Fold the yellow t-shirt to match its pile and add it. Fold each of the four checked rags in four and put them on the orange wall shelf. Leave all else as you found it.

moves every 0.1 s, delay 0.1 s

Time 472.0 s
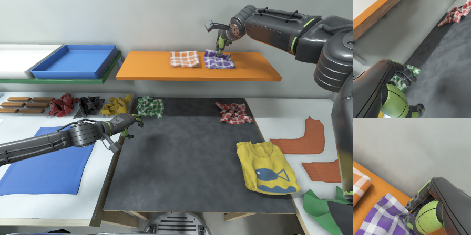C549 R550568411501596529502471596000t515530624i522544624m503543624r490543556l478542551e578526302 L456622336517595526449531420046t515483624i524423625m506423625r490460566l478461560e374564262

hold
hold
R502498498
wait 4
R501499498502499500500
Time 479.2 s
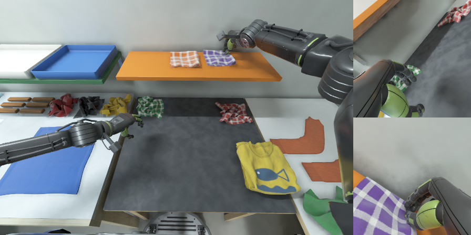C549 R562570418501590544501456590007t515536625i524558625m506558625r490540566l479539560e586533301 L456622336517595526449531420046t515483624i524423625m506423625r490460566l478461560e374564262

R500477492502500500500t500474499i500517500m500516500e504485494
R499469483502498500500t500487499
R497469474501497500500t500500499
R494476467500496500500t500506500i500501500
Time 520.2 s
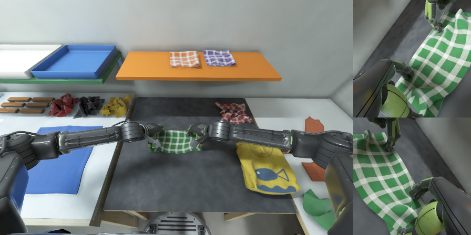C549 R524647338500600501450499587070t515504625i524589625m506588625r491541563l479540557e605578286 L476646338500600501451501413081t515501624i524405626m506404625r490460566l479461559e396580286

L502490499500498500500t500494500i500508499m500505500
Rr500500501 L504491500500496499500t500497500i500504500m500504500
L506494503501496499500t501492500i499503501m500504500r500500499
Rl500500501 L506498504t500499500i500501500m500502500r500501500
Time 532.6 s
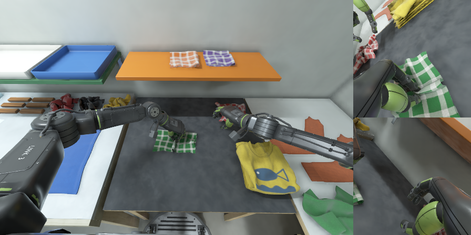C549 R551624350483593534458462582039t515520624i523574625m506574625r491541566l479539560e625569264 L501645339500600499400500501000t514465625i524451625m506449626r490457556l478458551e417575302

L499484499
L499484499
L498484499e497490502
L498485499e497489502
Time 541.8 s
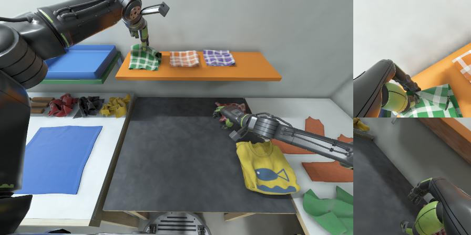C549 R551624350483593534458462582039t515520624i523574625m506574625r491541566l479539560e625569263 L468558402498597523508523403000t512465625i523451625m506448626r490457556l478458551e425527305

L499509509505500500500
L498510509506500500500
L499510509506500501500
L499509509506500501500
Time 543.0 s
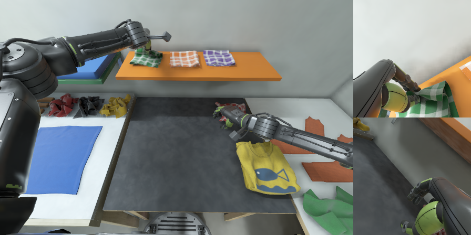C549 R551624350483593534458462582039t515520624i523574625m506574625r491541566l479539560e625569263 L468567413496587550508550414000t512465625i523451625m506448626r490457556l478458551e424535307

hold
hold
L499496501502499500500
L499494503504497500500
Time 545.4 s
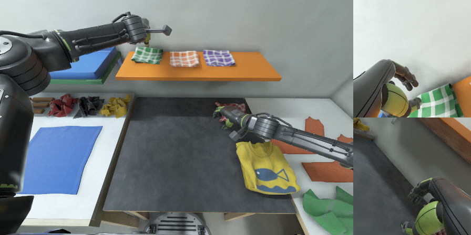C549 R551624350483593534458462582039t515520624i523574625m506574625r491541566l479539560e625569263 L469556411496583556506556417020t515471624i524435625m506435625r490460566l478460558e420529304

L499497495
Ll501501501
hold
hold
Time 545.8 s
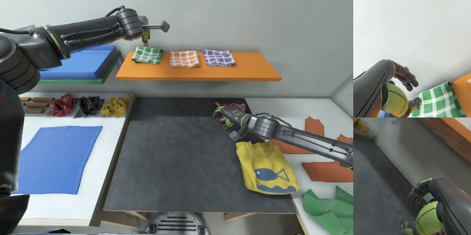C549 R551624350483593534458462582039t515520624i523574625m506574625r491541566l479539560e625569263 L469555409497584554504555416020t515471624i524435625m506436625r490460567l479461560e420529304

L499501498499500500500
L499504499498501500500
L500507500497501499500
L500509500496501499500
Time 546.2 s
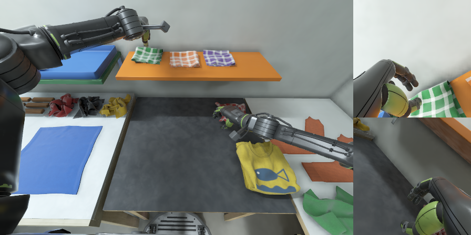C549 R551624350483593534458462582039t515520624i523574625m506574625r491541566l479539560e625569263 L469557409498585552504552415020t515471624i524435625m506436625r490460567l479461560e420529304

L500510500495502500500
L501510500495502500500
L501510500495502500500
L500510500496502500500
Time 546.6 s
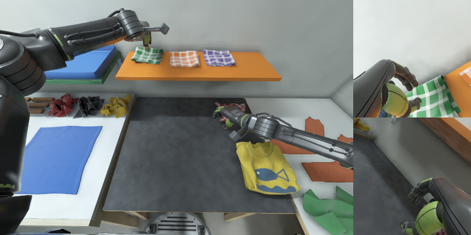C549 R551624350483593534458462582039t515520624i523574625m506574625r491541566l479539560e625569263 L470562410499589545501545411020t515471624i524435625m506436625r490460567l479461560e422531305

L500509502496502499500
L501509503496502499500
L500510503496501500500
L499510501496501500500e508502503
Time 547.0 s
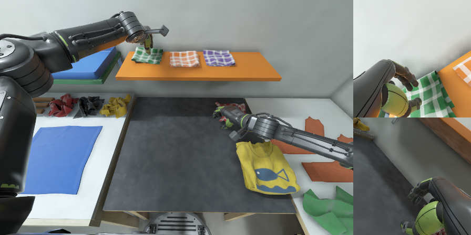C549 R551624350483593534458462582039t515520624i523574625m506574625r491541566l479539560e625569263 L470567411500592540499540408020t515471624i524435625m506436625r490460567l479461560e424533306

L499508499
L499504499499500500500
L498503498
L499500498
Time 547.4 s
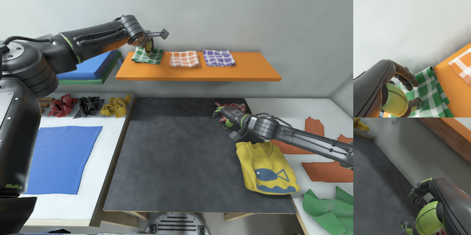C549 R551624350483593534458462582039t515520624i523574625m506574625r491541566l479539560e625569263 L470570411501593537499537407020t515471624i524435625m506436625r490460567l479461560e425534307

hold
hold
L499500497
L499501495t500500501
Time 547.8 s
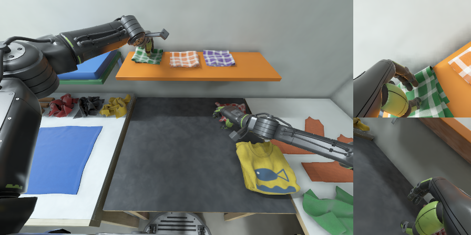C549 R551624350483593534458462582039t515520624i523574625m506574625r491541566l479539560e625569263 L470570411500593537499537407019t515470624i524435625m506436625r490460567l479461560e425534307

L498501492t500501501
L498500490
L498500489
L499500489t499505501
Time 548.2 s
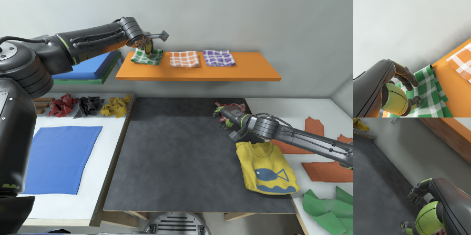C549 R551624350483593534458462582039t515520624i523574625m506574625r491541566l479539560e625569263 L470570407501593538499538407017t515468624i524435625m506436625r490460567l479461560e422533306

L499500489
L498500489t499506501
L499500489
L499500489t500506501
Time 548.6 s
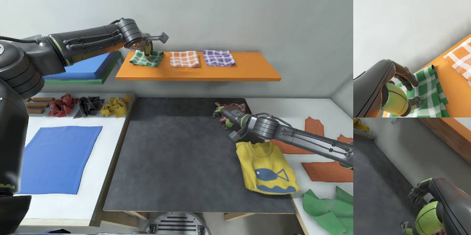C549 R551624350483593534458462582039t515520624i523574625m506574625r491541566l479539560e625569263 L470570403501593538499538407018t515469624i524435625m506436625r490460567l479461560e418532304

L499500489t500506501
L499501489
L499501491t500506501
L499501493
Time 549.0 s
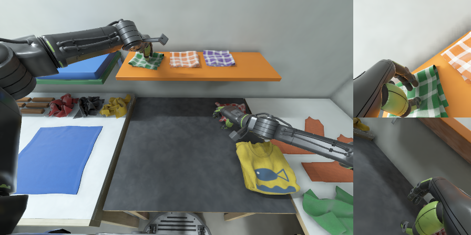C549 R551624350483593534458462582039t515520624i523574625m506574625r491541566l479539560e625569264 L470570400501593538499538407019t515470624i524435625m506436625r490460567l479461560e415532303

hold
Lt500507501
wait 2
L499498498501500500500
L499495498503500500500
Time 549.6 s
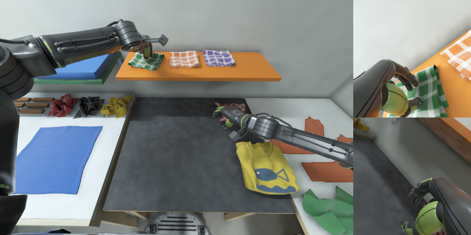C549 R551624350483593534458462582039t515520624i523574625m506574625r491541566l479539560e625569264 L470570399501593538499538407020t515470624i524435625m506436625r490460567l479461560e415532303

L500493499504500500500
L501491499505501500500e500497499
L502493500505502500500t500499500e500498499
L503497501505502500500t500496499
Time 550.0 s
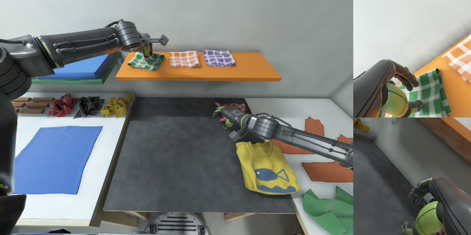C549 R551624350483593534458462582039t515520624i523574625m506574625r491541566l479539560e625569263 L471567399501590544497544410025t515476625i524435625m506436625r490460567l479461560e414530302

L505499503504502500500t500495499
L507499505503503499500
L507499506503503499500
L507499506504503500500
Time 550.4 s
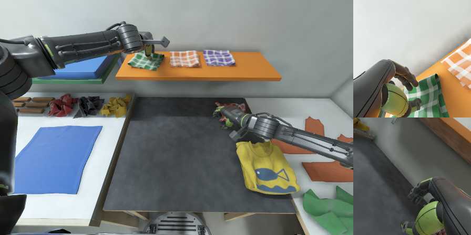C549 R551624350483593534458462582039t515520624i523574625m506574625r491541566l479539560e625569263 L474567402503588548494548413021t515471624i524435625m506436625r490460567l479461560e415532303

L506499506504502500500
L506500506503503500500
L505501506502503500500
L503502507502502499500
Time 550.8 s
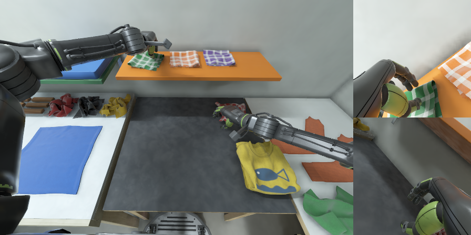C549 R551624350483593534458462582039t515520624i523574625m506574625r491541566l479539560e625569263 L477567405505585552491552415020t515471624i524435625m506436625r490460567l479461560e418534304

L502501507
L502500507501501500500
L502499507
L501499508
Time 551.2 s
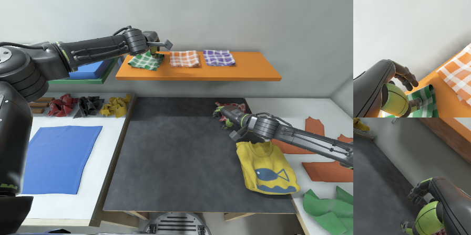C549 R551624350483593534458462582039t515520624i523574625m506574625r491541566l479539560e625569263 L478568409506585553490553416020t515471624i524435625m506436625r490460567l479461560e420535306

L501498508
L500499508
L500499507
L499499504e508498502
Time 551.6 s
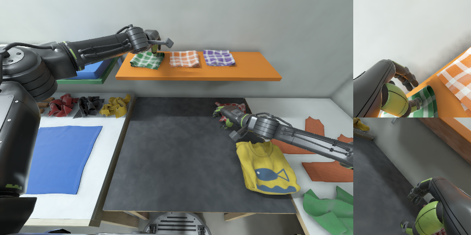C549 R551624350483593534458462582039t515520624i523574625m506574625r491541566l479539560e625569263 L479568413506585553490553416020t515471624i524435625m506436625r490460567l479461560e424536307

L499498501
hold
hold
hold
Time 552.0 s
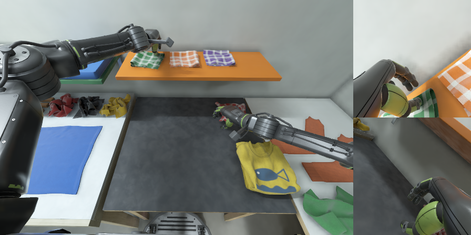C549 R551624350483593534458462582039t515520624i523574625m506574625r491541566l479539560e625569263 L479567413506585553490553416020t515471624i524435625m506436625r490460567l479461560e425535307

hold
L499500500
L499500501
L500500502
L500500503
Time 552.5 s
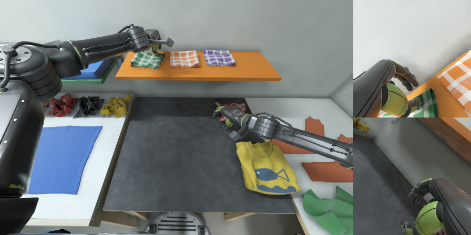C549 R551624350483593534458462582039t515520624i523574625m506574625r491541566l479539560e625569263 L479568414506585553490553416020t515471624i524435625m506436625r490460567l479461560e426536307

L500500504
L499499504
L500499504
L500499504
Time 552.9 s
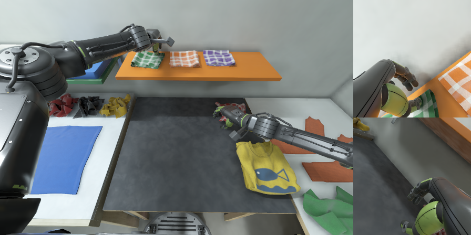C549 R551624350483593534458462582039t515520624i523574625m506574625r491541566l479539560e625569263 L479568417506585553490553416020t515471624i524435625m506436625r490460567l479461560e429537308

L499499503
L499499501
hold
L499499499
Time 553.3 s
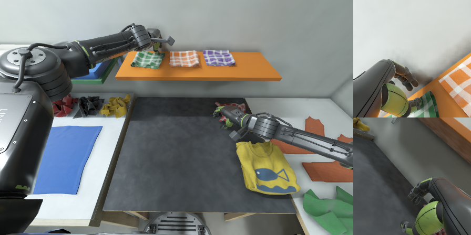C549 R551624350483593534458462582039t515520624i523574625m506574625r491541566l479539560e625569263 L479568418506585553490553416020t515471624i524435625m506436625r490460567l479461560e430537309

hold
hold
L499494497
L499489496
L498484493499500500500
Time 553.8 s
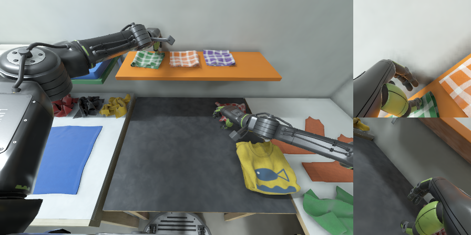C549 R551624350483593534458462582039t515520624i523574625m506574625r491541566l479539560e625569263 L480566418506585553490553416020t515471624i524435625m506436625r490460567l479461560e430536308

L498483490
L497483485498500500500
L496486482498500500500
L496487481498500500500
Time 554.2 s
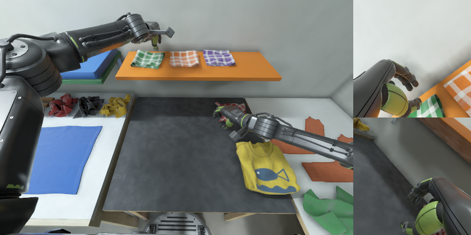C549 R551624350483593534458462582039t515520624i523574625m506574625r491541566l479539560e625569263 L479560413506586551490551415020t515471624i524435625m506436625r490460567l479461560e425532306

L496490481498501500500e488489494
L496491481498501500500
L496493480498501500500
L496493480497501500500
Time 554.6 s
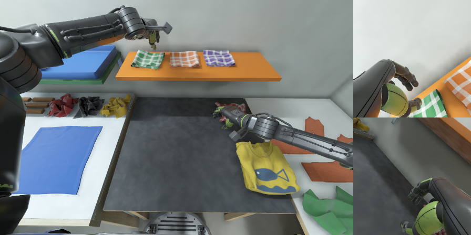C549 R551624350483593534458462582039t515520624i523574625m506574625r491541566l479539560e625569263 L478557405506587549489549414020t515471624i524435625m506436625r490460567l479461560e419528303

L496493480
L496494479498501500500
L496495478498501500500
L496495477498501500500e488492491
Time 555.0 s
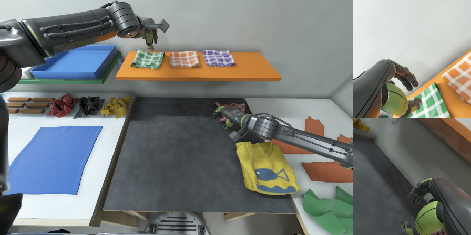C549 R551624350483593534458462582039t515520624i523574625m506574625r491541566l479539560e625569263 L476555396507589546487546412020t515471624i524435625m506436625r490460567l479461560e413526300

L496496478498501501500
L496498481
L497499486498501500500
L498499493
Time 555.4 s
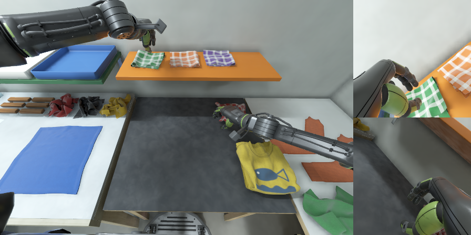C549 R551624350483593534458462582039t515520624i523574625m506574625r491541566l479539560e625569264 L475554388507590543486544411020t515471624i524435625m506436625r490460567l479461560e408523297

hold
hold
L498499489500501500500t500506500i500494500m500493500
R500499499 L497499479500502500500t500510500i500490500m500490500
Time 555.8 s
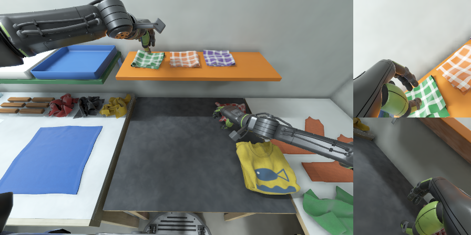C549 R551624350483593534458462582039t515520624i523574625m506574625r491541566l479539560e625569263 L475554385507590543485544411026t515474624i524432625m506432625r490460567l479461560e407523295

R500499499 L495499469499504500500
R500499500 L494501462499505500500e478499484
R501500502 L493503461499505500500i500499500e477500482
R501500503 L492505463499505500500e479501482
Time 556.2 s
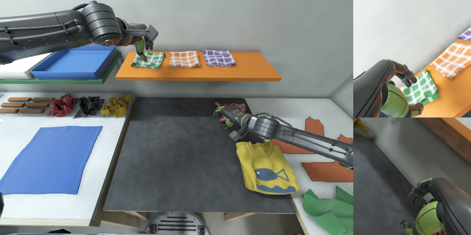C549 R552624351483593534458462582039t515520624i523574625m506574625r491541566l479539560e625569264 L473555372510590542480543412040t515481624i524426625m506426625r490460567l479461560e398523289

R501501503 L492506467498506501500e480504483
R501501504 L493507469498506501500e481506484
R501501504 L493508472498506500500e483507485
R501501505 L492510475498506500500
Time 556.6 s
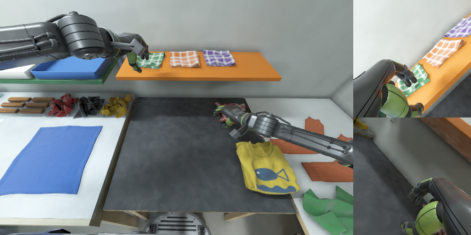C549 R552625353483593534458462583039t515520624i523574625m506574625r491541566l479539560e625569265 L470558359513591539472541413040t515481624i524426625m506426625r490460567l479461560e389525282

R502501507 L491515478498506501500
R502502509 L491521481498506501500
R502502510501500500500 L491527483498506501500
R502502512 L491532484498506500500
